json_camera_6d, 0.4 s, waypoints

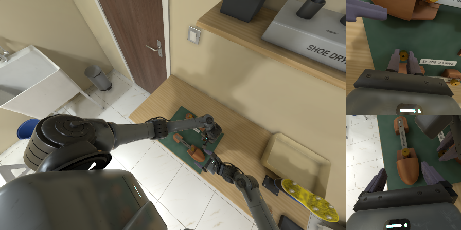R 189 282 764, -50 -9 86, 66 -68 31, 94. L 239 182 858, 0 41 91, -73 -62 28, 23. Base. Camera 904, 0 -41 -91
{"right": {"position": [0.189, 0.282, 0.764], "rotation": [-0.558, -0.724, -0.406, 0.660, -0.684, 0.312], "gripper": 0.094}, "left": {"position": [0.239, 0.182, 0.858], "rotation": [-0.681, 0.667, -0.302, -0.732, -0.620, 0.283], "gripper": 0.023}, "base": [0.000, 0.000, 0.000]}

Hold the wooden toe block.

{"right": {"position": [0.181, 0.269, 0.775], "rotation": [-0.558, -0.724, -0.406, 0.660, -0.684, 0.312], "gripper": 0.094}, "left": {"position": [0.163, 0.171, 0.846], "rotation": [0.036, 0.910, -0.414, -0.999, 0.032, -0.017], "gripper": 0.000}, "base": [0.000, 0.000, 0.000]}
